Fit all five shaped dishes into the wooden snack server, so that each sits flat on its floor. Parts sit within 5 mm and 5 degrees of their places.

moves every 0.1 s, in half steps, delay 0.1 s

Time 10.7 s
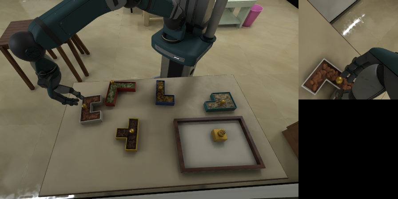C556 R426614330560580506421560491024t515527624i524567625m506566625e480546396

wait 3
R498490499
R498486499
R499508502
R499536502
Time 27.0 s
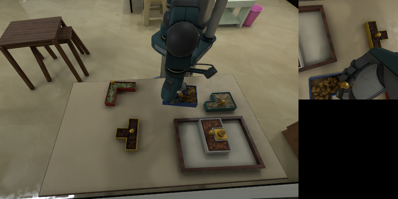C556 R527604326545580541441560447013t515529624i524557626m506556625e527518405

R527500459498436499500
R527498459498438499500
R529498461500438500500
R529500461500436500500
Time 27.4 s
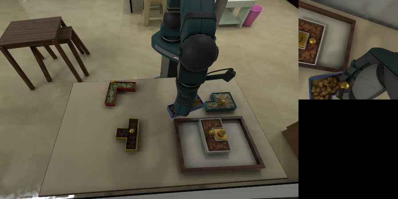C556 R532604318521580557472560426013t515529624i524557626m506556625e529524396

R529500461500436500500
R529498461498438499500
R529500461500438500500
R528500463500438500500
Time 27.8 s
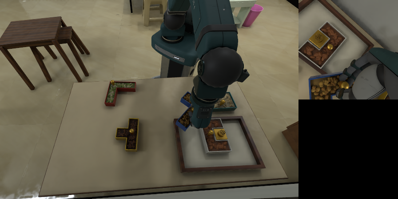C556 R538604309494580560509560421013t515529624i524557626m506556625e532532387

R528502463500436500500
R527504467500438500500t499507499m500496499
R525516471500446500500
R519528475500456500500
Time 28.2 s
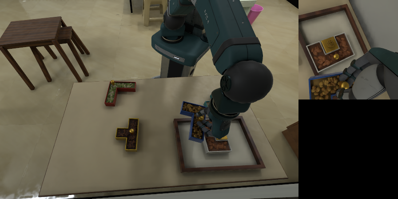C556 R543605302468580551543560433013t514528624i524557626m506556625e536540380

R512538483500470500500
R507542492500482500500
R503532499
R500520500
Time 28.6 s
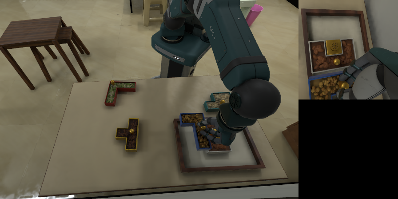C556 R545613298458580544555561443013t514528625i524557626m506557626e538544377

R500510500
hold
hold
hold
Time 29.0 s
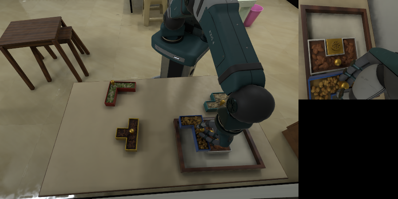C556 R545615298458580544555560443013t514528625i524557626m506557626e538544377

R496502501494500500500
R493504502490500499500
R495506502492500499500
R497508501
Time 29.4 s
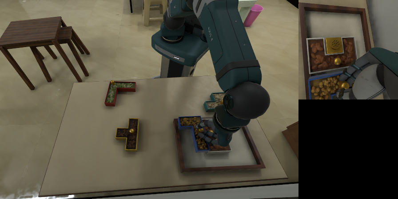C556 R544616298459582540556557440013t514528625i524557626m506557626e537541379

R501510498
R503508497
R505508498
R505508498
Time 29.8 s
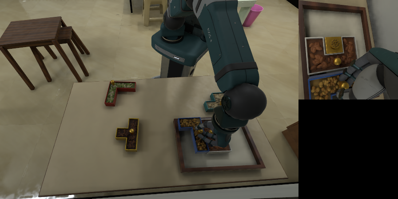C556 R545619298459582539556557440013t514528625i524557626m506557626e538542379

R505508498
R503508499
R499508502
R496508505
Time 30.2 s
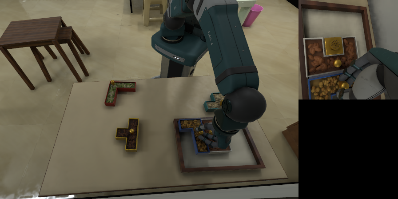C556 R545621297459582540556557440013t514528625i524557626m506557626e538542378

R498510506t501508498
R501512504
R502514505
R504514506
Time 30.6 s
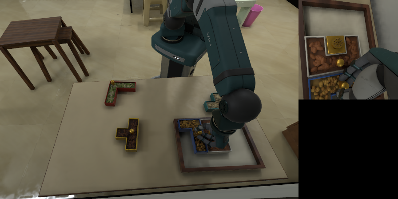C556 R545623298459582540556557440013t514528625i524557626m506557626e538542378

R503508503500498500500
hold
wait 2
R500498500t500504499i500498499m500498499
R500494500t500499500i500499500m500499500
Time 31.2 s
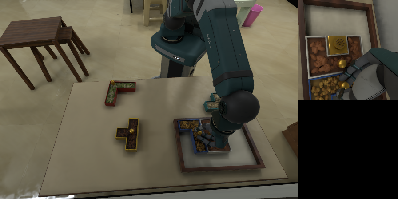C556 R545624299458582539556557440013t514529625i524557626m506557626e538542378

R500490500t500498500i500502500m500502500
R501488498t500496500i500504500m500504500
R501486496t500492499i500509499m500513499
R503484497t501495500i500512499m500513499
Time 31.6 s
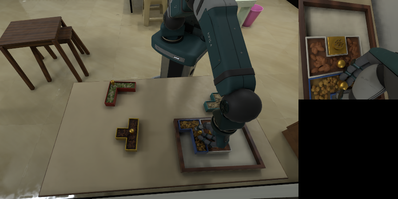C556 R546622298458582539556557440023t514524624i524562626m506562626e538542378

R503482499t501500500i500508500m500509500
R500476500t501503500i500503500m500502500
R497462503m500499500
R489448507m500498500
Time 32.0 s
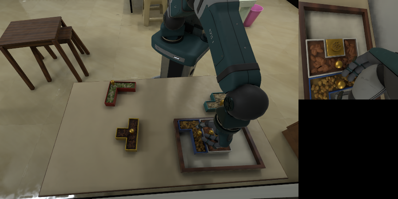C556 R546617298458582539556557440031t515524624i524570625m506570625e538541379

R472450520500498500500t500501500i500499500
R450460533t500500501m501500500
R423476549502496501500t500504500i499499500m500499500
R404490561502496501500t500502500i500498500m500498500
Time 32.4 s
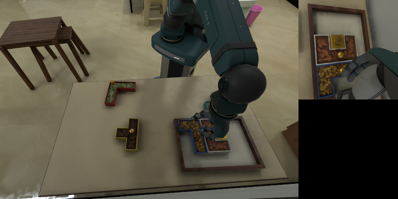C556 R536608305457582538557557441029t515525625i524569625m507569625e534532386

R394498571502496501500t500504499i500498500
R393500574t500501500i500501500m500501500
R392500572502498501500i500499500m500499500
R390500571t500499500
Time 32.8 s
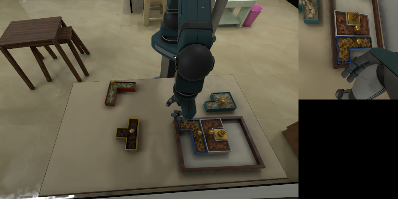C556 R513608320456581538558558443025t515527624i524568625m506568625e525523398

R390500571502500501500i500499500
R391498574502502501500
R389500573
R390500571502504501500
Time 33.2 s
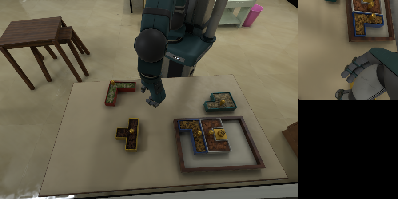C556 R490608335456581539557559443025t515527624i524567625m506567625e518518408

R388500570503506499500
R388498570503506499500
R390500571502506501500
R389500573502506501500
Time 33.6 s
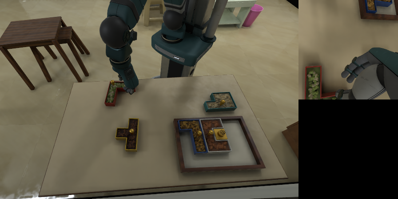C556 R466608350457580542555560441025t515527624i524567625m506567625e512516414

R387500572502506501500
R388500570503506499500
R390500571
R388500570500504500500
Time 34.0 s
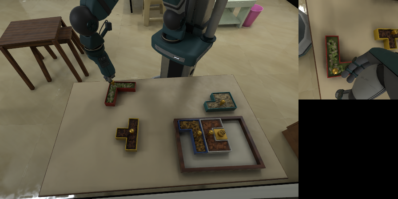C556 R443608366459580544553560440025t515527624i524567625m506567625e503518418

R387500572500504500500
R390504571500504500500
R399514564
R413522554500502500500
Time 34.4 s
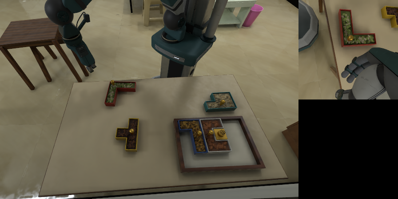C556 R421609380461580546551560439025t515527624i524567625m506567625e493522420

R437518539
R462510524500500500500
R483502511
hold
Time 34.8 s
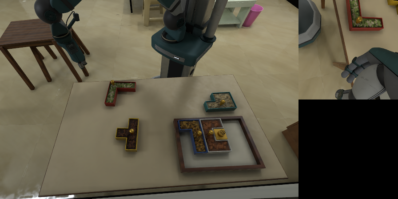C556 R411612386461580546551560439025t515527624i524567625m506567625e487525420

R498500499
hold
B500500501
B500500511
B500500528
R503500497 B500500545
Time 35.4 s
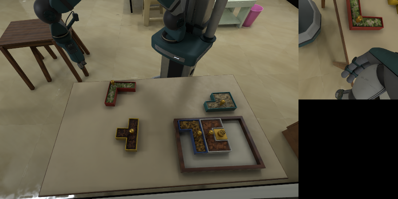C556 R413612384460580545552560440025t515527624i524567625m506567625e488525418

B500500552
B500500548
B499500533
B499500515
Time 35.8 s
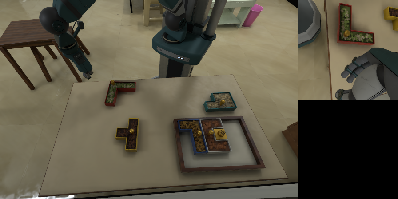C556 R424612366454580539560560448025t515527624i524567625m506567625e494525412

B502500511
R497500501 B506500522
B510500536
R501500498 B513501548
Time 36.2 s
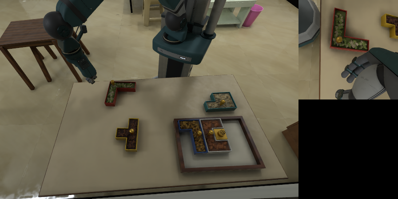C556 R429612358452580536563560451025t515527624i524567625m506567625e496525406

B516501558
B518501564
R501500498 B520501568
B520501570
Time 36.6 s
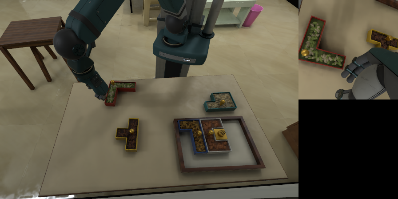C556 R447612332446580527571560464025t515527624i524567625m506567625e504525392

B519501568
B517501563
B515501556
B512501545
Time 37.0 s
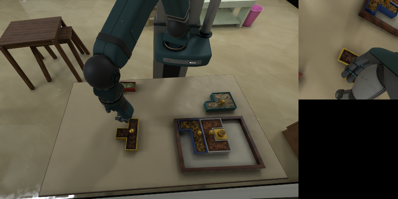C556 R471612308442580515577560479025t515527624i524567625m506567625e514525379

R498500501 B508500533
B504500519
R497500502
R497500502
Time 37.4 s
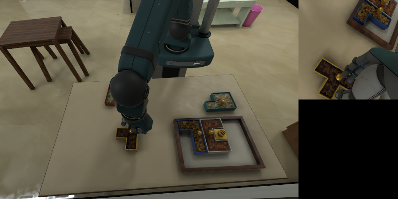C556 R482612301441580511578560485025t515527624i524567625m506567625e518525375

hold
hold
hold
hold
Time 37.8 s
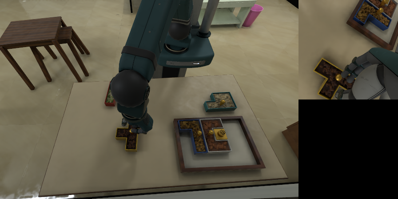C556 R481612301441580510579560486025t515527624i524567625m506567625e518525375

hold
hold
hold
R502522503500498500500
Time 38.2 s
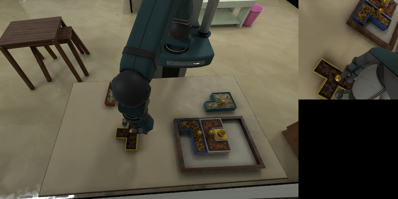C556 R482612301441580510579560486025t515527624i524567625m506567625e518525375

R505544504
R504552502500498500500
R502546503500498500500
R501536502
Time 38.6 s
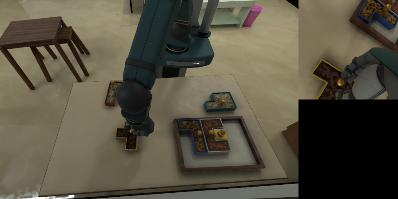C556 R482622301441580510579560487025t515527624i524567625m506567625e517526373

R500526500
R500518500
R500514500t500504500i500496500m500495500
R500512500
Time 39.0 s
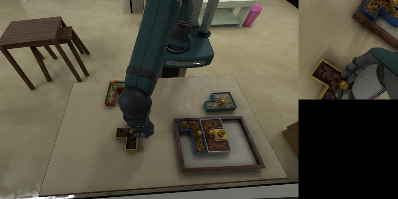C556 R482626302441580509579560487023t515528624i524566625m506566625e517528372

R500510500t500504500i500496500m500495500
Rt500499500i500496500m500495500
Ri500497501m500496501
R500504500i500497500m500496500
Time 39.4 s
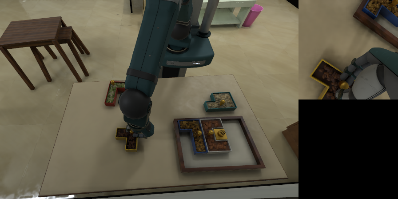C556 R482627302440580509579560487017t515526625i524559625m506558625e516528371

Ri500496500m500495500
Ri500495500m500494500
Rm500500499
Rt500505499i500500499m500499499
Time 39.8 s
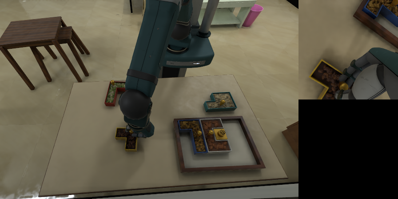C556 R482628302441580509579560487015t515525625i524555626m506555625e517528371

Rt501510498i500499499m500497498
hold
R500494500
R500486500i499498499
R500470500t500507499i499497499
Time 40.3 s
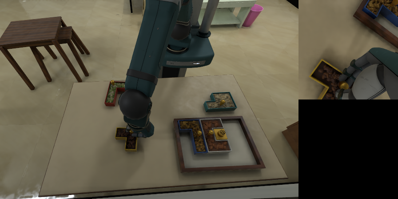C556 R482627302441580509579560487013t516527624i524557625m507556626e517528372

R500456500
R500440500
R502430499
R511432498500504500500
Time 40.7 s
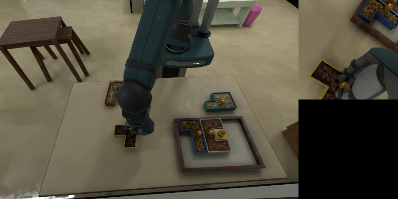C556 R482617302440580509579560487014t515528625i524557625m507556626e518525375

R520442495502508499500
R540456488502516499500
R557470483500524500500
R577484478500532500500
